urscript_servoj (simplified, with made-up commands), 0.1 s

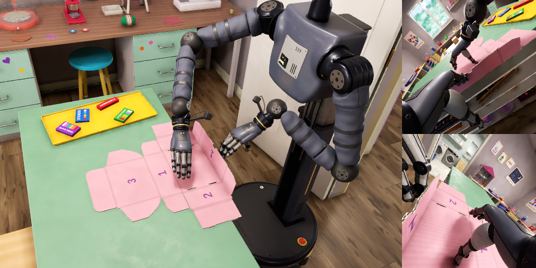R joints 65 26 -99 83 96 -15 -31, 530 55 880, 11 30 -95, 31 89 32, 96, tips 15 -14 121, 21 106 124, 4 106 125, -13 107 122, -28 104 102. L joints -5 22 -53 137 -27 -87 49, 335 63 913, 16 -1 -99, -99 5 -16, 96, tips 15 11 123, 21 -104 125, 5 -106 125, -12 -105 121, -28 -103 103. Torso joints 783. Base. Camera 941 919 1853, -36 -67 -64, -91 42 7
right: servoj([1.1347, 0.4469, -1.7256, 1.4442, 1.6724, -0.2536, -0.5382])
right: rq_move(0)
right: set_thumb([0.015, -0.014, 0.121])
right: set_index([0.021, 0.106, 0.124])
right: set_middle([0.004, 0.106, 0.125])
right: set_ring([-0.013, 0.107, 0.122])
right: set_little([-0.028, 0.104, 0.102])
left: servoj([-0.0813, 0.3786, -0.9273, 2.3853, -0.4735, -1.5220, 0.8539])
left: rq_move(0)
left: set_thumb([0.015, 0.011, 0.123])
left: set_index([0.021, -0.104, 0.125])
left: set_middle([0.005, -0.106, 0.125])
left: set_ring([-0.012, -0.105, 0.121])
left: set_little([-0.028, -0.103, 0.103])
set_torso([0.783])
set_base([0.000, 0.000, 0.0000])

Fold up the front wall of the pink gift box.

right: servoj([1.0956, 0.4537, -1.6968, 1.4369, 1.7098, -0.2519, -0.6097])
right: set_thumb([0.015, -0.017, 0.121])
left: servoj([-0.0636, 0.3952, -0.9541, 2.4086, -0.4615, -1.5514, 0.8689])
left: rq_move(37)
left: set_thumb([0.015, 0.003, 0.124])
left: set_index([0.021, -0.097, 0.126])
left: set_middle([0.004, -0.094, 0.125])
left: set_ring([-0.012, -0.099, 0.121])
left: set_little([-0.028, -0.095, 0.107])
set_base([0.000, 0.000, -0.0001])
